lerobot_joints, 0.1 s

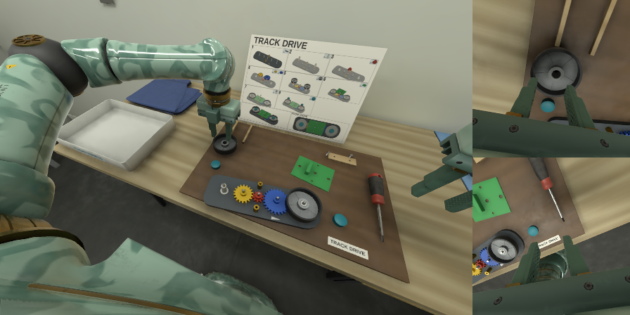R joints 134 58 -103 126 -105 112 -137, 401 -239 185, 1 1 -100, -24 -97 -1, 35. L joints 110 44 -99 103 128 -104 91, 508 208 78, -1 0 -100, 0 -100 0, 41. Torso joints 248. Base. Camera 177 27 426, 59 23 -78, 36 -93 0
{"right_j1.pos": 134.2, "right_j2.pos": 58.2, "right_j3.pos": -103.2, "right_j4.pos": 125.5, "right_j5.pos": -104.6, "right_j6.pos": 111.9, "right_j7.pos": -137.1, "right_grip.pos": 32, "left_j1.pos": 110.3, "left_j2.pos": 44.0, "left_j3.pos": -99.2, "left_j4.pos": 103.4, "left_j5.pos": 128.3, "left_j6.pos": -103.8, "left_j7.pos": 91.2, "left_grip.pos": 37, "t1.pos": 247.5, "forward.pos": 0.0, "left.pos": 0.0, "turn_left.pos": 0.0}

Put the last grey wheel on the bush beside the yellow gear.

{"right_j1.pos": 138.7, "right_j2.pos": 66.9, "right_j3.pos": -108.2, "right_j4.pos": 122.2, "right_j5.pos": -109.9, "right_j6.pos": 118.5, "right_j7.pos": -149.3, "right_grip.pos": 32, "left_j1.pos": 108.3, "left_j2.pos": 42.7, "left_j3.pos": -99.0, "left_j4.pos": 102.3, "left_j5.pos": 125.1, "left_j6.pos": -101.8, "left_j7.pos": 90.8, "left_grip.pos": 37, "t1.pos": 247.6, "forward.pos": -0.1, "left.pos": -0.1, "turn_left.pos": 0.0}
